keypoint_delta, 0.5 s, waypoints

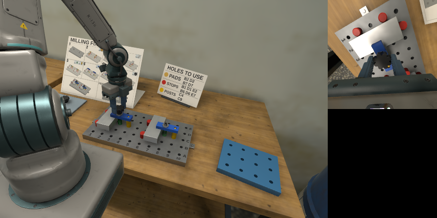R -144 442 602, 0 100 0, 59 0 81, 40. Base. Camera 552, 5 58 81, 100 -9 0

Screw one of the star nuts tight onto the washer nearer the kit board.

R500505498489500560508501447 B500500500
